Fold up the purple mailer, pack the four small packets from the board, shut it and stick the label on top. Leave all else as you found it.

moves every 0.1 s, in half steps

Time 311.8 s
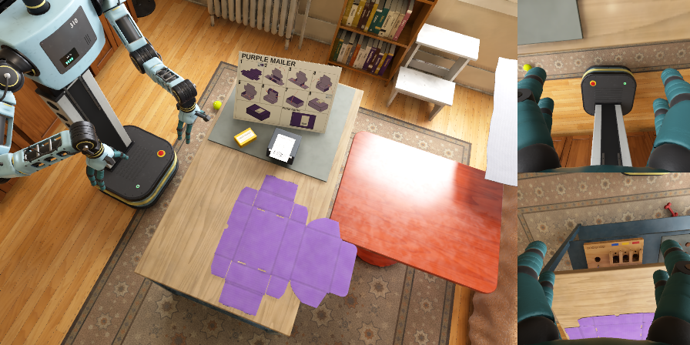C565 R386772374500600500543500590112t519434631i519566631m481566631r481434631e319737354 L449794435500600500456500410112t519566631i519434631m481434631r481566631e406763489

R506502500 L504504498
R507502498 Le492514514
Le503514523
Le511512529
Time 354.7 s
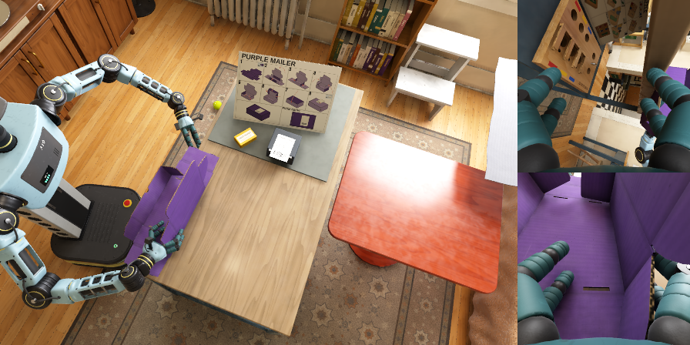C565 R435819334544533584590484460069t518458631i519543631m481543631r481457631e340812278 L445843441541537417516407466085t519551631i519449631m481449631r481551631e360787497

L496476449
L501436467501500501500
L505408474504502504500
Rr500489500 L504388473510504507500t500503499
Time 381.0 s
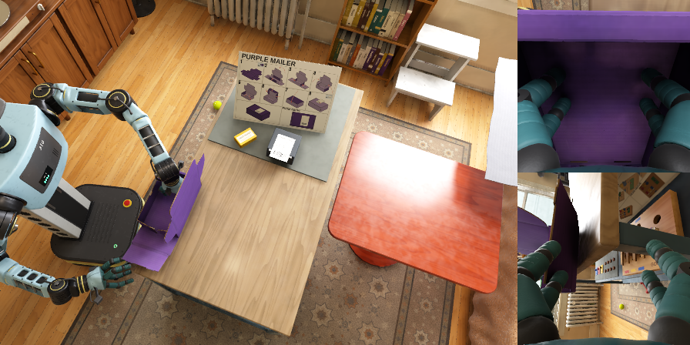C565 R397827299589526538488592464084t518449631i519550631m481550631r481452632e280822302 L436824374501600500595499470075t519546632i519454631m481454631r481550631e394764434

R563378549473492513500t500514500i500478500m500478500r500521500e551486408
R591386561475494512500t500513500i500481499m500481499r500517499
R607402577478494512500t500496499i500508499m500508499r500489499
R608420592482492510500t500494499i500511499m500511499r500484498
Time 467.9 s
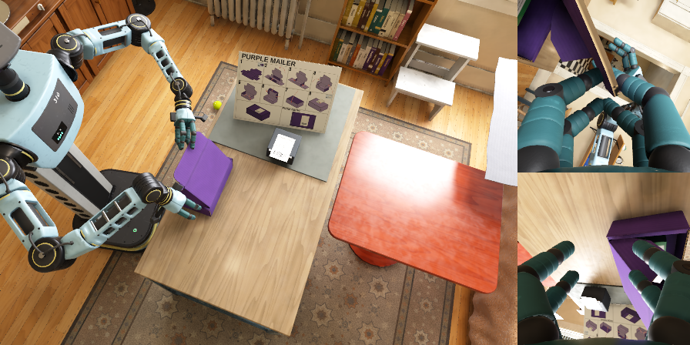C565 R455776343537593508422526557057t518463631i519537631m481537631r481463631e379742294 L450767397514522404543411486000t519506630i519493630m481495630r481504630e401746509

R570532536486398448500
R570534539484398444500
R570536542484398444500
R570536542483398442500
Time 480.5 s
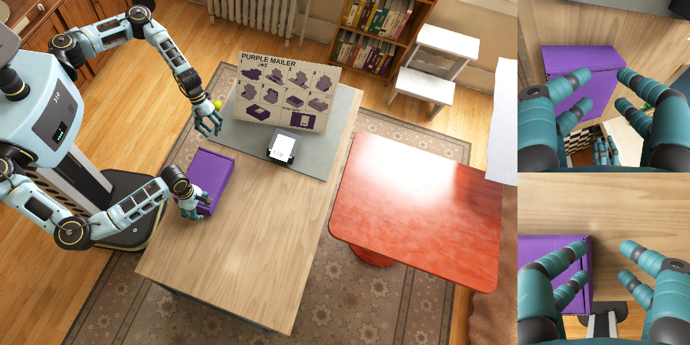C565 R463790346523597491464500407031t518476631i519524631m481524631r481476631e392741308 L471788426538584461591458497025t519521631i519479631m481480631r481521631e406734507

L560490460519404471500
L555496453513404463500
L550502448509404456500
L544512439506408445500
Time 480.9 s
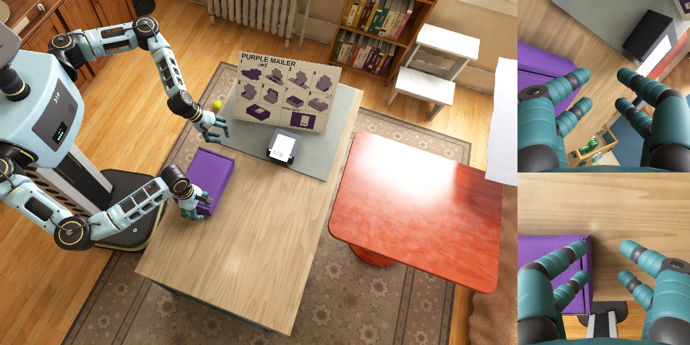C565 R463790346523597491464500407031t518476631i519524631m481524631r481476631e392741308 L480787422562578491576444533026t519521631i519479631m481479631r481521631e415734493

L536520433503416436500e542534355
L528530427505434425500e530526344
L518536426506454421500e516518344
L510530443507474438500e505510381
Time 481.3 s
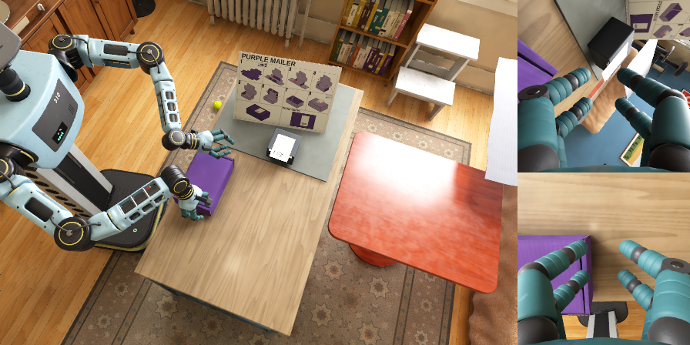C565 R463790346523597491464500407031t518476631i519524631m481524631r481476631e392741308 L486790411585546525527420554026t519521631i519479631m481479631r481521631e421739468

L503518465
hold
L501508493500500494500
L503508497
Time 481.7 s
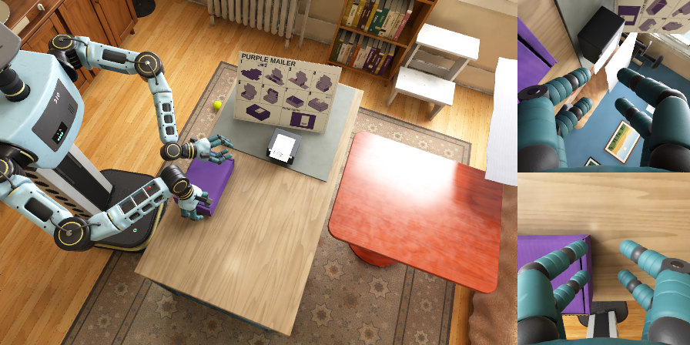C565 R463790346523597491464500407031t518476631i519524631m481524631r481476631e392742308 L486791409589536528516417554026t519521631i519479631m481479631r481521631e421740458

hold
hold
B503501499
B513503497
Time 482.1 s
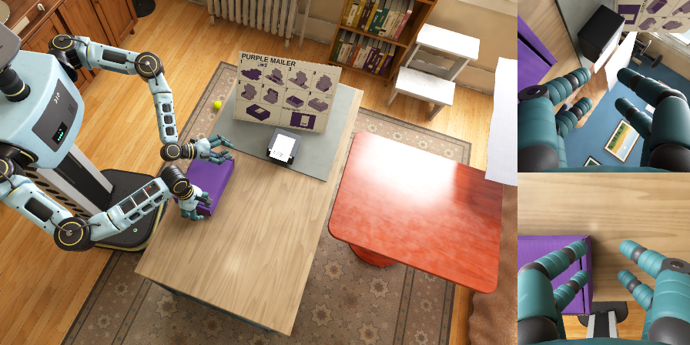C565 R463790346523597491464500407031t518476631i519524631m481524631r481476631e392742308 L486791408589535528516417554026t519521631i519479631m481479631r481521631e421741458

B526507494
B537509491
B543511489
B544511489
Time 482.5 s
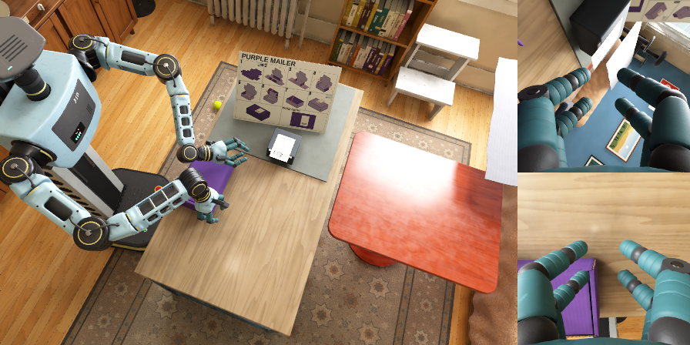C565 R479790343522597491462500408031t518476631i519524631m481524631r481476631e404742308 L504792405590536525518417553026t519521631i519479631m481479631r481521631e437741457

B539510490
B530508492
B518505495
hold
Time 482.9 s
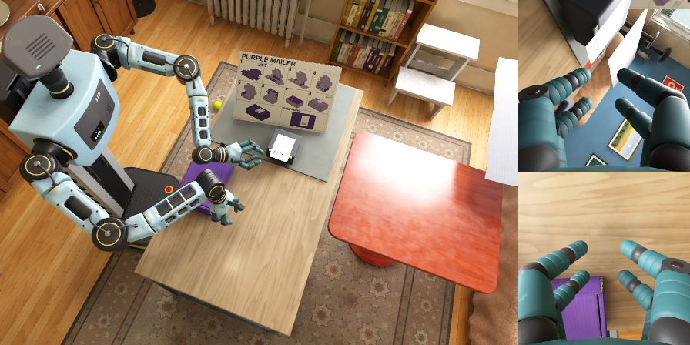C565 R490790343522597490460499408031t518476631i519524631m481524631r481476631e414741307 L515792404590536523519417553026t519521631i519479631m481479631r481521631e451740456

hold
hold
hold
R507506498
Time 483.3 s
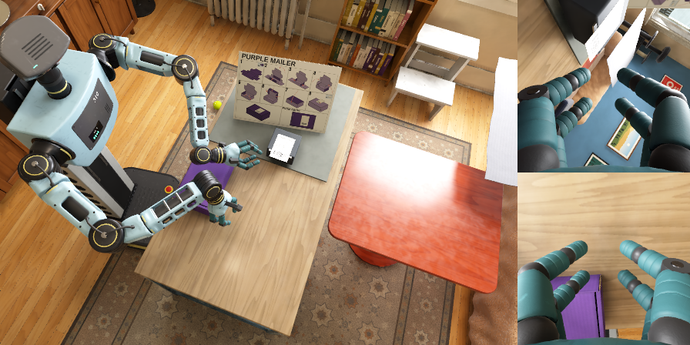C565 R488789342523597490460500408031t518476631i519524631m481524631r481476631e413742306 L513791403591535524519417553026t519521631i519479631m481479631r481521631e451741456

L508508500
hold
hold
hold
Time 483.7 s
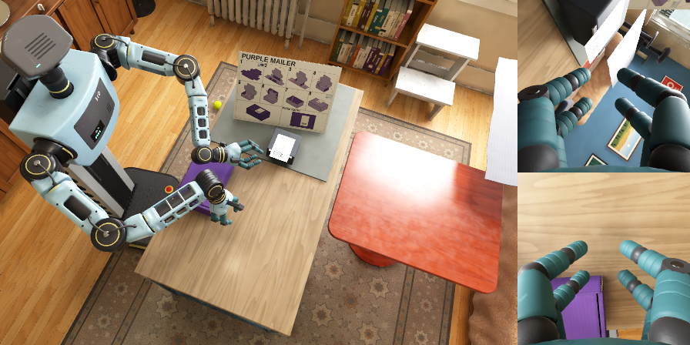C565 R489789342522597490460500408031t518476631i519524631m481524631r481476631e414741306 L514791404590536524519417553026t519521631i519479631m481479631r481521631e452741456

hold
hold
hold
R455508510499496501500 L518528498e501490501
R406512518499492501500 L535550498e498500490
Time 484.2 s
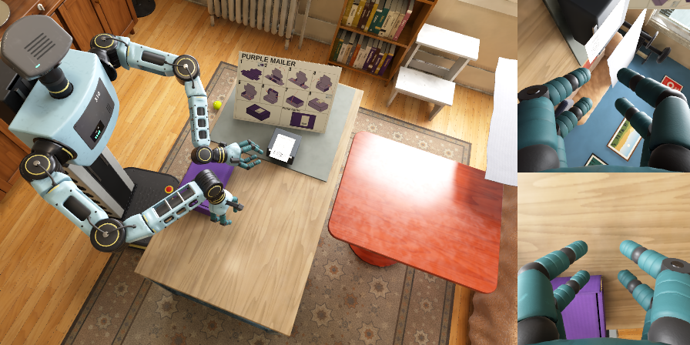C565 R488790342522597490460500408031t518476631i519524631m481524631r481476631e413742305 L514792404590536524519417553026t519521631i519479631m481479631r481521631e451741455

R365508520 L547568497e495514479
R355502516501494501500 L554572499501500501500e491526483
R390498508 L571558507
R438500504 L585542512t500499500i500501500m500501500r500499500
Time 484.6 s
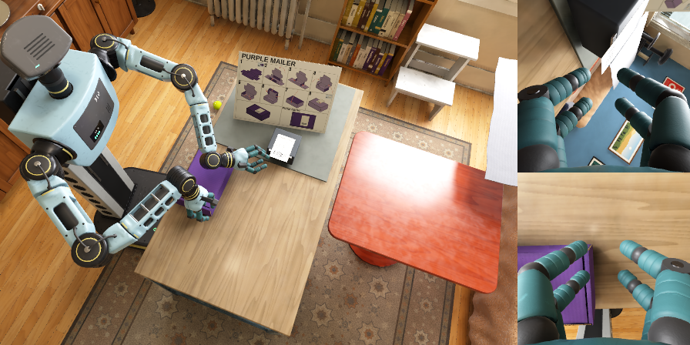C565 R466790345524597490464500407031t518476631i519524631m481524631r481476631e402742295 L522802404590535524518417552026t519521631i519479631m481479631r481521631e449745449

L581528514t500493498i500510497m500511497r500490497
L565518510t500497500i500503500m500503500r500497500
L548514504t500491497i500513496m500514495r500487496
R500504497501500501500 L538508503500502500500t500497501i500502501m500502501r500498501
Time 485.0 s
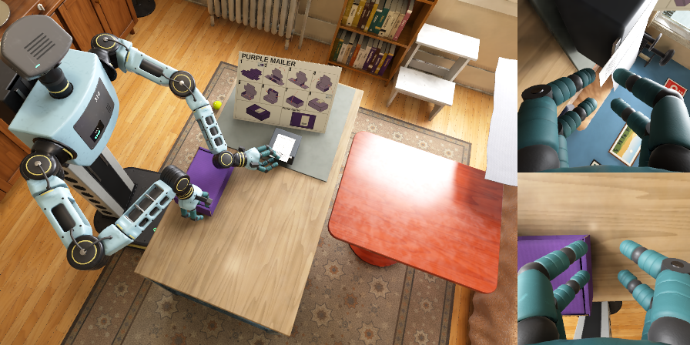C565 R463790346523597491464499407031t518476631i519524631m481524631r481476631e401742294 L533805407590536524519417553015t519516630i519485630m481486630r481515630e447749446

L527508501t500497501i500502501m500503501r500498501
Lt500499501i500500502m500500502r500500502
Lt500496500i500502501m500503501r500498501
R504502498 Lt500495500i500504500m500504500r500496500
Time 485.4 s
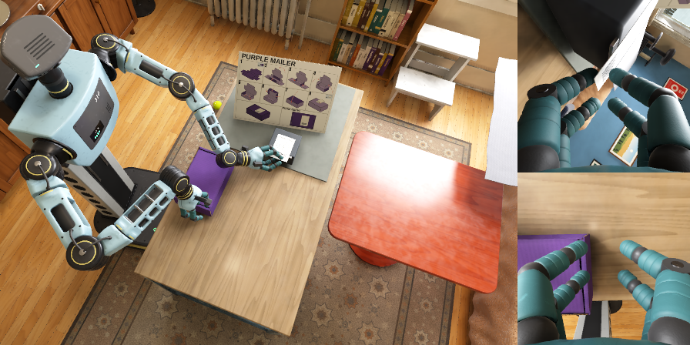C565 R463790346523597491464500407031t518476631i519524631m481524631r481476631e401742294 L535805407590536524519417553008t519512631i519488631m481489631r481512631e447750445

Li500504500m500505500r500496500
Lt500496500i500505500m500505500r500496500
R503504497 Lt500495500m500504500r500496500
Lt500501500i500499500r500496500
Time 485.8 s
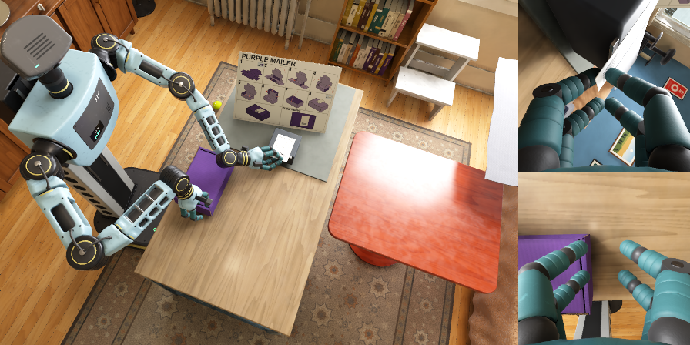C565 R463789346523597491464500407031t518476631i519524631m481524631r481476631e401742294 L535805407590536523519417552001t519508631i519491631m481494631r481508631e447750445

Lt500494497i500510496m500509496r500491496
Lt500484491i500526485m500524485r500476486
Lt500475483i500537472m500536471r500465472
Lt500473482i500538470m500537469r500464470
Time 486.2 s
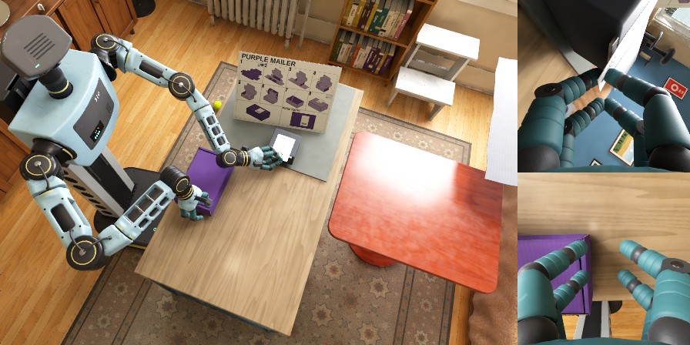C565 R463790346523597491464500407031t518476631i519524631m481524631r481476631e401742294 L535805407590536523519417552000t518507630i519493631m481496630r481506630e447750445

Li500536471
Lt501475484i500535472m500536470r500465471
hold
L504506493
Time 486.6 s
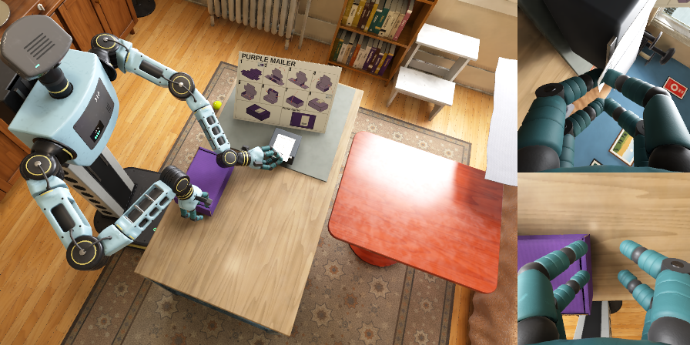C565 R463790346523597491464500407031t518476631i519524631m481524631r481476631e401742294 L536804407590535524519417552000t518505629i519495630m481496630r481505630e447750445

L501490487
L500470483
L497454477
L494444472
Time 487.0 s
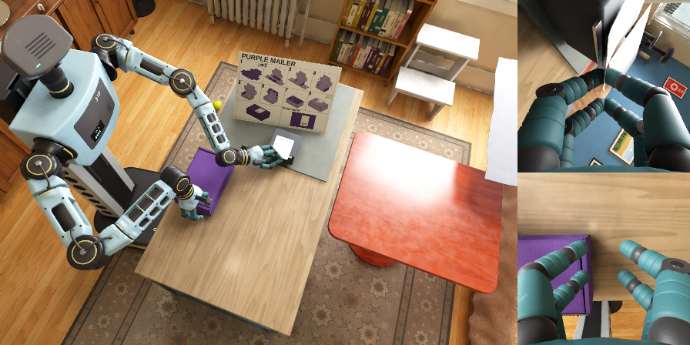C565 R463790346523597491464500407031t518476631i519524631m481524631r481476631e401742294 L535799406590536523519417552000t519505629i519496629m481496630r481505630e448747446

L495442473t499478486i500531477m500533474r500468475e518438522
L498442476t499479487i500530478m500532475r500469476e516432515
L498438476t499484492i500523486m500525484r500476485
L498434476t500489496i500515492m500518490r500483491
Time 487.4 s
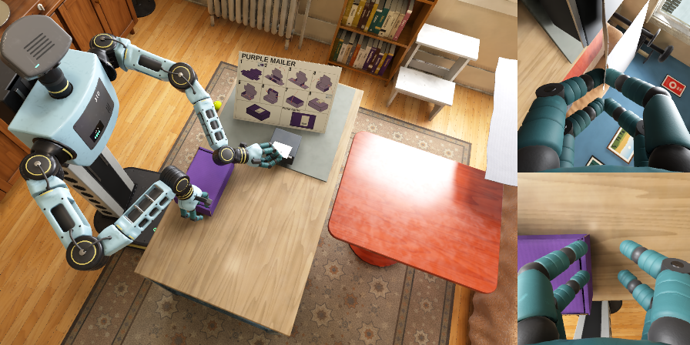C565 R463790346523597491464500407031t518476631i519524631m481524631r481476631e401742294 L533790403590536523519417553000t519505629i519495629m481496630r481505630e450739446

L498428476
L497428475502504504500t500489495
L491436478513524521500i500516491
L484448482525548540500
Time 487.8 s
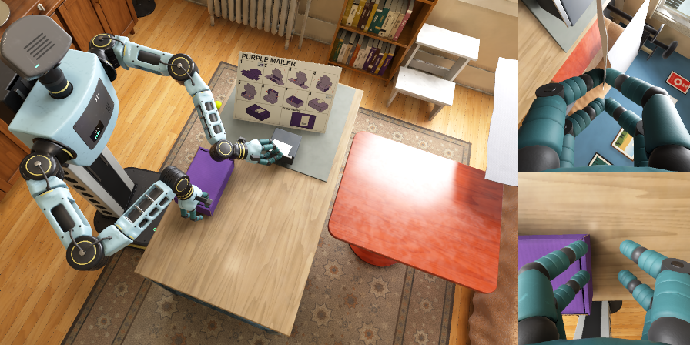C565 R463790346523597491464500407031t518476631i519524631m481524631r481476631e401742294 L532778399590538521524417551000t519506630i519495630m481496630r481506630e451732448

L470462480530570553500t500488493i500519489m500520488r500480488
L450476472525584555500t500485491i500522486m500524484r500477485
L424488458511592544500t500482490i500526483m500527481r500473482
L403498449494592527500t500480488i500529480m500531478r500470479
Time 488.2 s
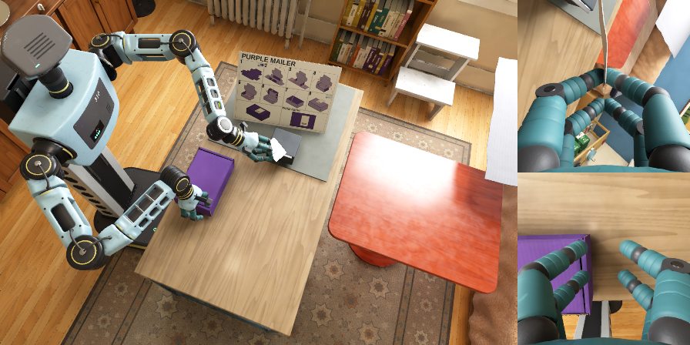C565 R463790346523597491464500407031t518476631i519524631m481524631r481476631e401742294 L523774394577563488564425517000t519505630i519495630m481496630r481506630e452721463

L385504443476586505500t500478486i500532476m500533474r500467475
L380508446463576487500t500476484i500535472m500536470r500464471
L393510456463560478500
L413510467465544478500
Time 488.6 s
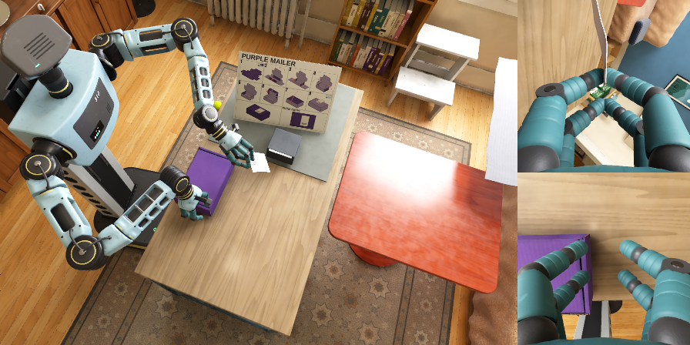C565 R463790346523597491464500407031t518476631i519524631m481524631r481476631e401742294 L506774386569555453564423505000t519505629i519495630m481496630r481505630e451724481

L439508478475528482500
L457506481484520488500e482552554
L467506480487516490500e476588549
L477506486491512492500e462634546
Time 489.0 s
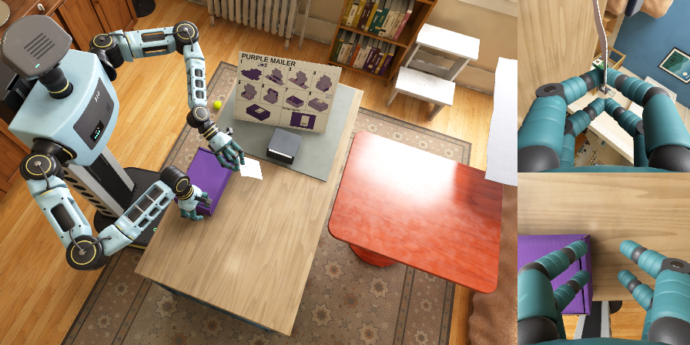C565 R463790346523597491464500407031t518476631i519524631m481524631r481476631e401742294 L496774382565542437558419505000t519505629i519495630m481496630r481505630e449734488

L480504489491510492500e446662537
L486504500493506490500e426676526
L482506502490508488500e400688507
L472510504487512485500e378684497
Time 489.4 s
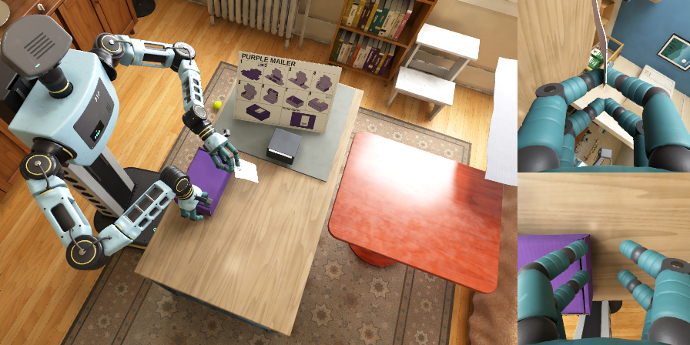C565 R463790346523597491464500407031t518476631i519524631m481524631r481476631e401742294 L492773381563537432555417505000t519505629i519495630m481496630r481505630e440760489

L442514509484522476500e359656512
L407514514481532468500e361606545
L376516523485544472500e383546582
L362520532495554485500e421490607
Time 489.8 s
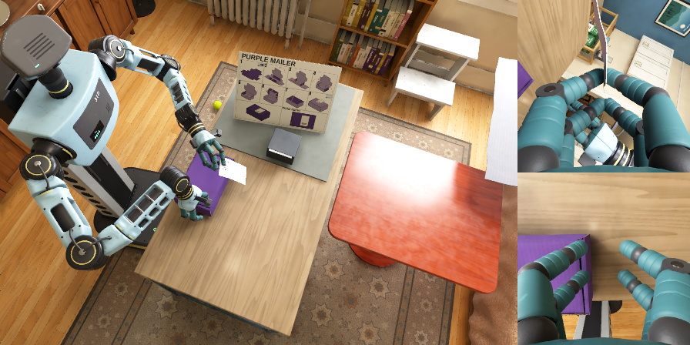C565 R463790346523597491464500407031t518476631i519524631m481524631r481476631e401742294 L476775383552522418543410503000t519505629i519495630m481496630r481505630e421780493

L374538534510560510500
L400552535522556532500
L440546526521540533500
L474530516
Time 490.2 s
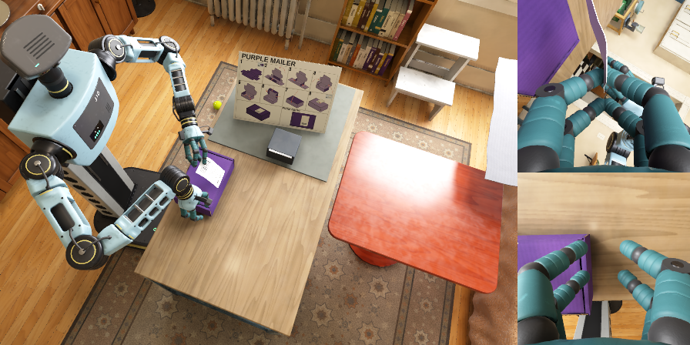C565 R463790346523597491464500407031t518476631i519524631m481524631r481476631e401742294 L461781388527533410550415484000t519505629i519495630m481496630r481505630e421769506

hold
L499508501503506506500
L501506499t499481489i501529480m500530478r500470479
L503504497501502501500t499486493i501521487m500523485r500478486
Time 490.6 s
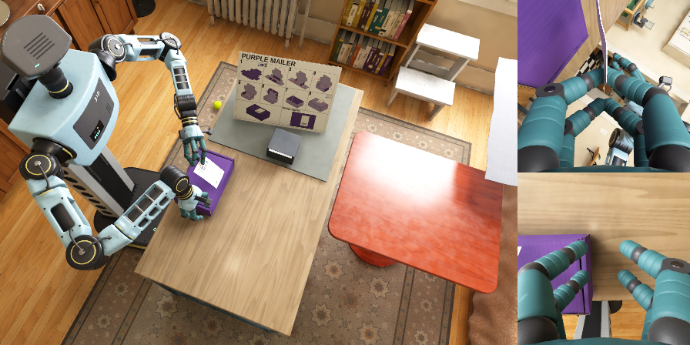C565 R463790346523597491464500407031t518476631i519524631m481524631r481476631e401742294 L459782389521536409553418480000t519505629i519495630m481496630r481506630e423766508

Lt499490495i501516491m500518490r500483490
Lt500490495i501516491
L504504498i501516491
hold
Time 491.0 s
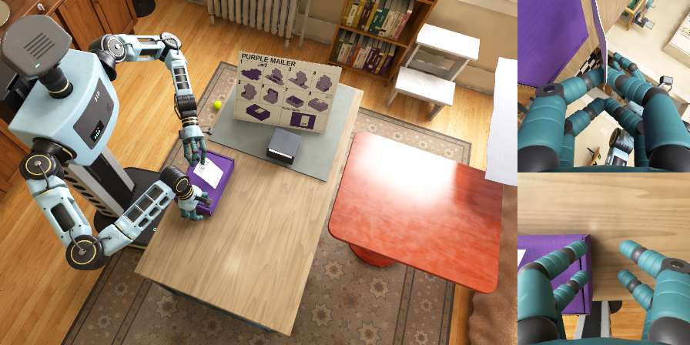C565 R463790346523597491464500407031t518476631i519524631m481524631r481476631e401742294 L459782389521537409553418479000t519505630i519495630m481496630r481506630e423766508

hold
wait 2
R501502499 L503516497
R504504504501500501500 L501530499
R522510532503500506500 L499542499
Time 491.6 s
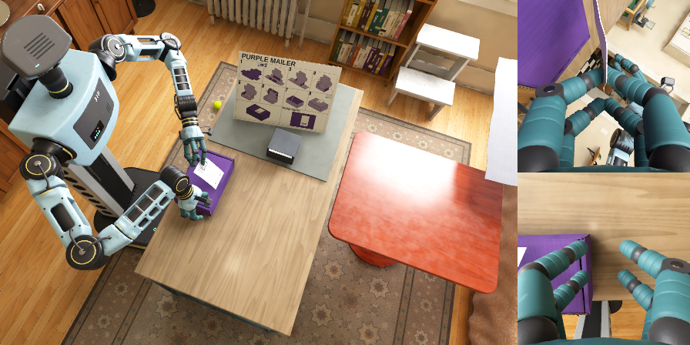C565 R463790346522597491464500407031t518476631i519524631m481524631r481476631e401742294 L459784389521537409553418479000t519505630i519495630m481496630r481506630e423766508

R541520564504500510500 L497546500
R557526590506500514500 L489550503
R562530603506500517500 L482554508
R555532602 L478558509502498504500
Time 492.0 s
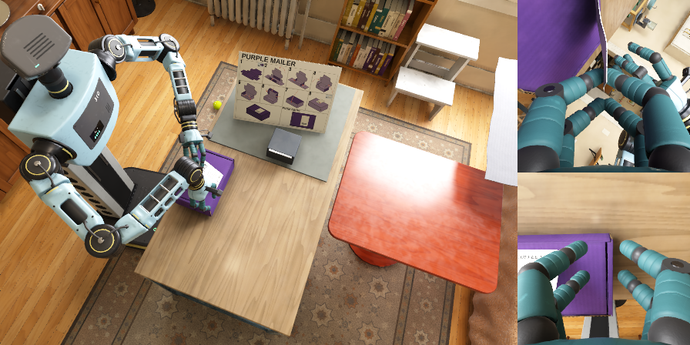C565 R470793358515599494464500407031t518476631i519524631m481524631r481476631e412745304 L457791389521537409553418479000t519505630i519495630m481496630r481506630e420768508

R545536595 L476560508504498507500
R539538590 L480552506506500514500
R535540583 L486540503508500518500
R526540560 L493526502
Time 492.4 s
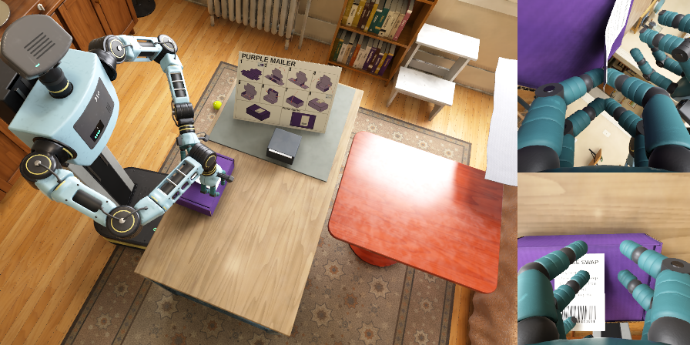C565 R476798373512599494464499407031t518476631i519524631m481524631r481476631e420747318 L453799391519540410558422478000t519505630i519495630m481496630r481506630e418770509

R516540535
R510540515
R506534506 L503504497501500501500
R499514504
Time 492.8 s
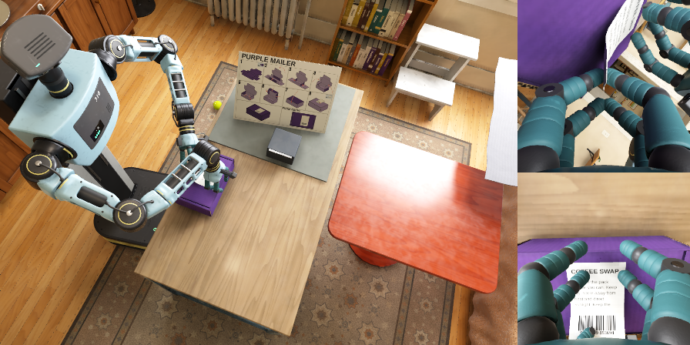C565 R478803378513599494464499407031t518476631i519524631m481524631r481476631e422749323 L453800391518542411561424477000t519505630i519495630m481496630r481506630e418770509

R490494504
R482494508
R478506509
R482520508 L504504498501500501500
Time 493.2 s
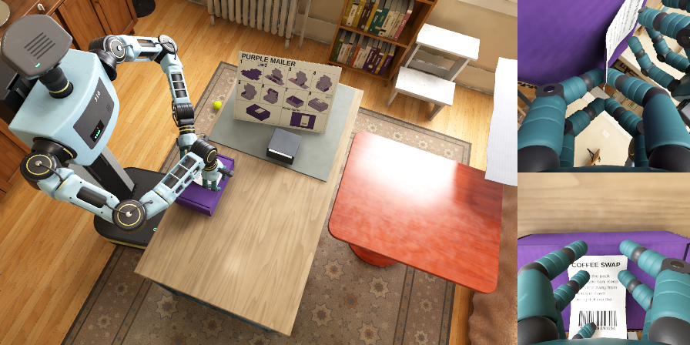C565 R476803379513599494464500407031t518476631i519524631m481524631r481476631e421749322 L453800391518542411561424477000t519505630i519495630m481496630r481506630e418770509

R489522503 L506504497
R492504503 L506506497502500504500
R489488503 L506506497502500504500
R480492506 L508504497502500504500
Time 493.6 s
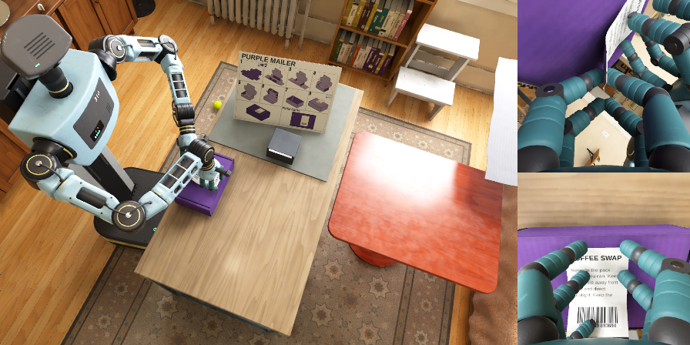C565 R473804380513599495464500407031t518476631i519524631m481524631r481476631e421750321 L453801391517543411562425476000t519505630i519495630m481496630r481506630e418770508

R476504508 L507504498502500504500t500492496i501513493m500514492r500486493
R482518508 L506504497t500497499i500504498m500505498r500495498
R490522504 Lt500501500i500499500m500499500r500501500
R499518501 L499504499502500504500t500503500i500497500m500497500r500503500
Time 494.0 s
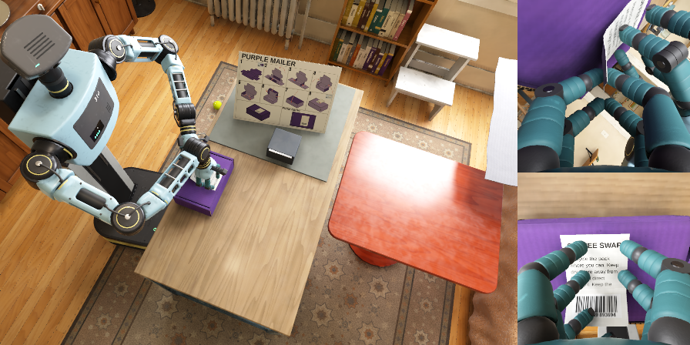C565 R470805381513599494464500407031t518476631i519524631m481524631r481476631e420750320 L453801391516544412563427476000t519506630i519493630m481495631r481507631e419770508

L496502502503500508500t500505500i500495500m500495500r500505500
L497500500505500513500t500510501i500491500m500490500r500508500
Rr500499501 L501498499506500514500i500491500
L499498499506500514500i500492499e502480516
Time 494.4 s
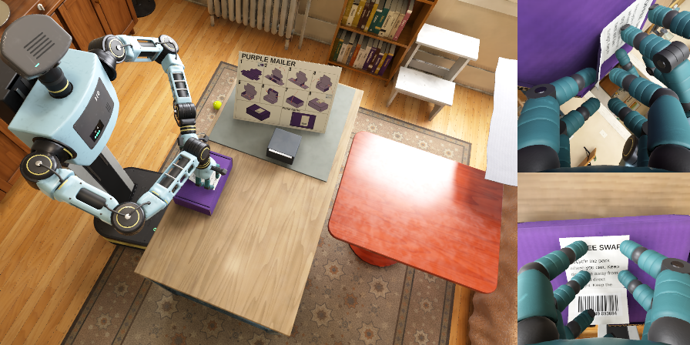C565 R470805382513599495464500407031t518476631i519524631m481524631r481477630e420751321 L453801391514546412567430474014t519515631i519484631m481487631r481514631e420769508

L493502502i500494499m500496500r500503500
Rr500498501 L483502506
L478502509502500504500i500498500
L476496511
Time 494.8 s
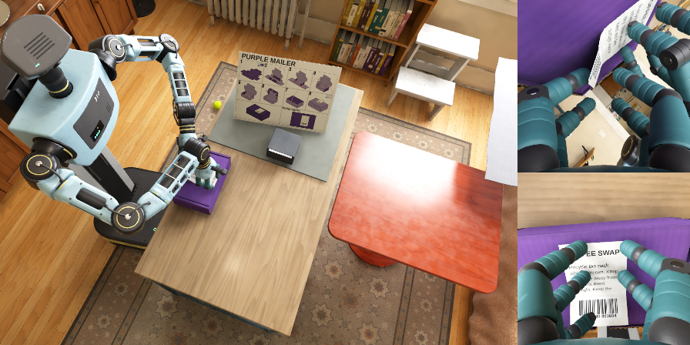C565 R470805382513599495464500407031t518476631i519524631m481523631r481477631e420751321 L451801392512548413570434473021t519517631i519480631m481483631r481517631e420768509

Rm500501501 L475486509501500501500
Rr500497502 L466464512498500493500i500501500
R504508496 L464446518495500487500t500507500i500494499m500493500r500507500
R497496497m500502501 L488438533t500511500i500489499m500489500r500511500
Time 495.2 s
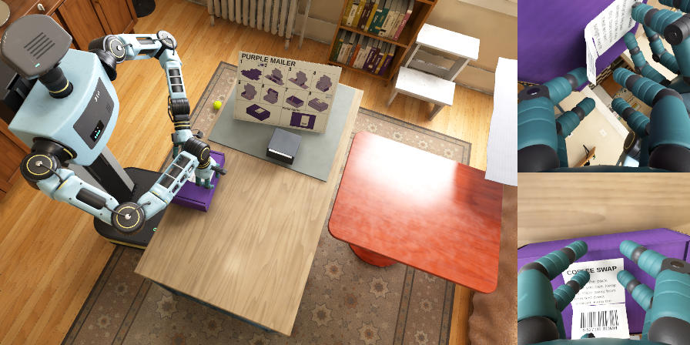C565 R469805382512599495464500407031t518476631i519524631m481523631r481476631e420750320 L447798393513548413569432473023t519517631i519478632m481483631r481517631e417767512

R492490500499500499500 L524442550i500491498
R482496505 L558448561t500506500i500494498
R478506509r500501500 L577456567
R480518506r500502499 L585460576i500499499
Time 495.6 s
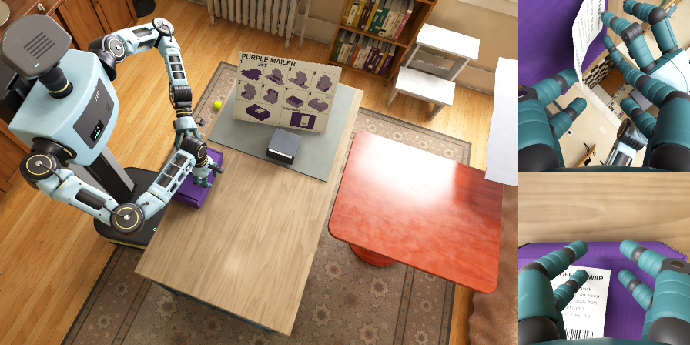C565 R467804383513599495464500407031t518476631i519524631m481524632r481474632e420750320 L451787403515546412566430474045t519528631i519467630m481472631r481527631e416756519

R486520503 L588464584i500501500
R489508500m500500499r500502499 L591466590i500503500
R486494503 L589468587499500499500i500505500
R479496508m500501500 L565478562i500505500
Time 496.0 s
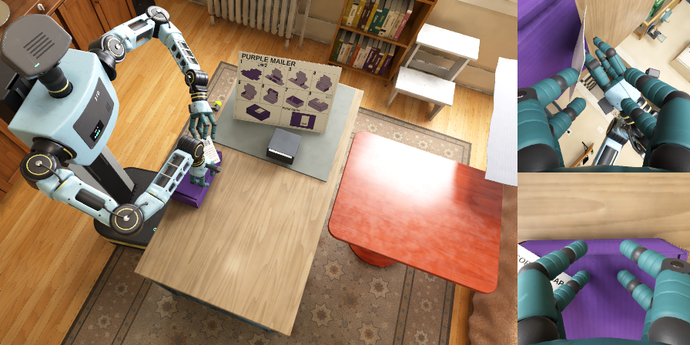C565 R464804383513599495464500407031t518476631i519524631m481524631r481476631e420751319 L465781418515546412566430474044t519528631i519468630m481472631r481528631e414748524

R475504509 L538486533
R479516508 Li500504501
R487520505
R489506503
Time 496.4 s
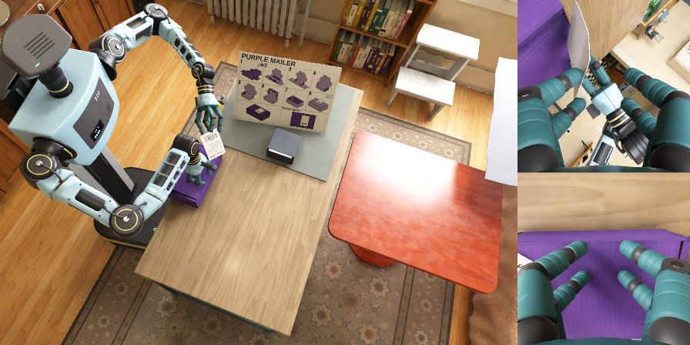C565 R461804385513599495464500407031t518476631i519524631m481524631r481477631e419751319 L469779422515545412566429475040t519528631i519472631m481472631r481528631e413746525

R487492505r500499501
R479492508
R475504509
R479518508 Li500499500
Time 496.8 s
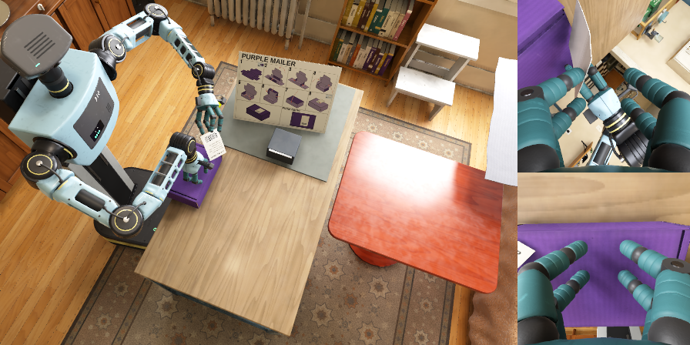C565 R458803386513599495464500407031t518476631i519524631m481524631r481476631e419751318 L469779423515545412566429475039t519528631i519473631m481472631r481528631e413746525

R489520503
R497494500
R497466494t500494500i500506500m500505500r500494500 Li500499500
R486448465t500491500i500509500m500509500r500490500
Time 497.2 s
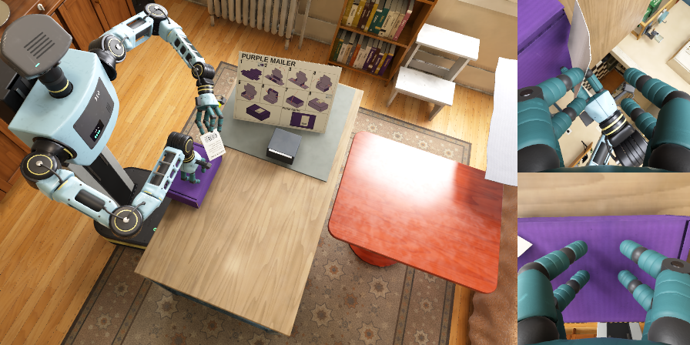C565 R456803387513599495464500407033t518475631i519525631m481525631r481475631e419751318 L469780422515545412566429475040t519528631i519472631m481472631r481528631e413746525

R470442433r500491500 Li500499500
R458446405t500495500r500495500
R452450394
R451450389 L504502493
